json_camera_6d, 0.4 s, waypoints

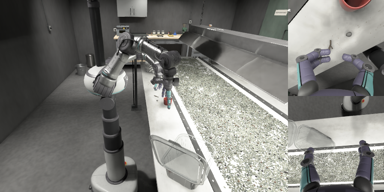R 95 19 670, -1 89 46, -6 -46 88, 83, tips 0 -50 96, 8 49 97, -8 49 97. L 102 -46 1194, 0 89 47, -60 37 -71, 19, tips 0 16 84, 8 -15 84, -8 -14 84. Camera 1492, 1 -89 -46
{"right": {"position": [0.095, 0.019, 0.670], "rotation": [-0.998, 0.023, -0.056, -0.060, -0.463, 0.884], "gripper": 0.083, "thumb": [0.000, -0.050, 0.096], "index": [0.008, 0.049, 0.097], "middle": [-0.008, 0.049, 0.097]}, "left": {"position": [0.102, -0.046, 1.194], "rotation": [0.800, 0.282, -0.530, -0.600, 0.370, -0.709], "gripper": 0.019, "thumb": [0.000, 0.016, 0.084], "index": [0.008, -0.015, 0.084], "middle": [-0.008, -0.014, 0.084]}}

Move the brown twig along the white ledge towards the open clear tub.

{"right": {"position": [0.095, 0.019, 0.670], "rotation": [-0.998, 0.023, -0.056, -0.060, -0.463, 0.884], "gripper": 0.083, "thumb": [0.000, -0.050, 0.096], "index": [0.008, 0.049, 0.097], "middle": [-0.008, 0.049, 0.097]}, "left": {"position": [0.102, -0.037, 1.223], "rotation": [0.748, 0.311, -0.586, -0.663, 0.345, -0.664], "gripper": 0.022, "thumb": [0.000, 0.018, 0.084], "index": [0.008, -0.015, 0.084], "middle": [-0.008, -0.016, 0.085]}}
